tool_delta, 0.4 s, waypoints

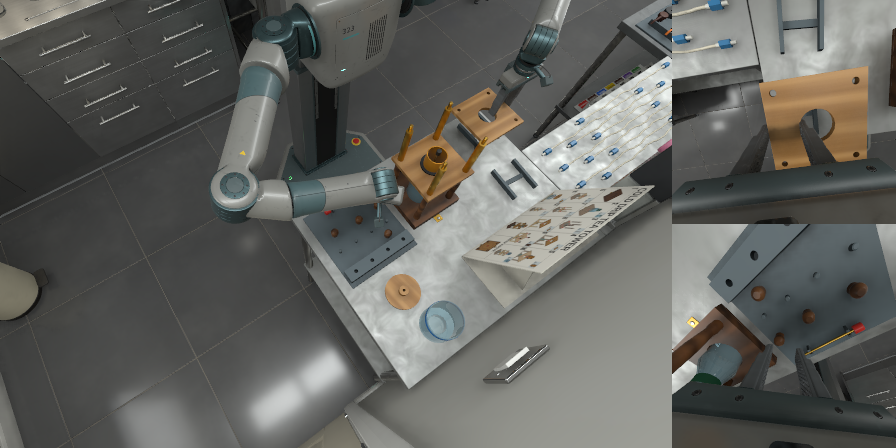R 143 1022 517, 7 94 33, -98 0 19, 42. L 568 982 842, 1 100 0, -83 0 -55, 54. Base. Camera 1901, 2 92 39, 100 -2 0

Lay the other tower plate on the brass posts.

R500500500 L519577356500499500490 B500500500
